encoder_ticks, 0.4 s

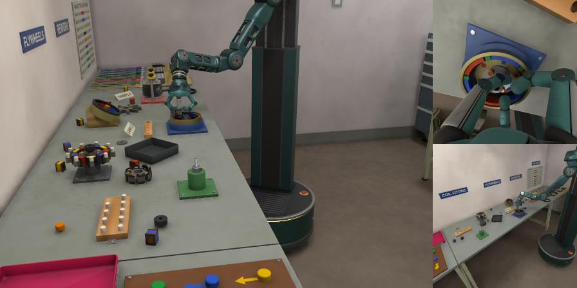R joints 36 31 72 33 -79 125, 529 -250 831, 1 -1 -100, -94 -35 -1, 14, tips 0 7 148, 17 10 113, -17 10 112. Torso joints 672. Base. Camera 2052 517 1321, -87 -35 -34, -36 93 -2
2454,2405,2867,2422,1144,3467,14,0,7,148,17,10,113,-17,10,112,672,0,0,2048

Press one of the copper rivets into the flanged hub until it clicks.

2456,2405,2835,2422,1161,3452,20,0,-17,160,17,10,113,-17,10,112,671,0,0,2048
